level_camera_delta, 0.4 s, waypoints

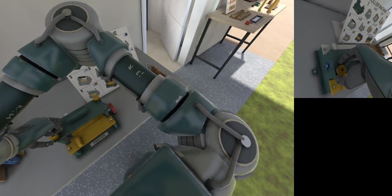R -340 392 93, 0 100 -1, 2 1 100, 30, tips 15 24 124, 24 69 125, 6 69 126, -10 41 66, -21 39 59. Base. Head -39 57. Camera 548, 0 84 55, 100 0 0

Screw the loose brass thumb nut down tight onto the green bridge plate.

R500501500499399501499t500500500i500500500m500500500l500500500 B501499500 E502500
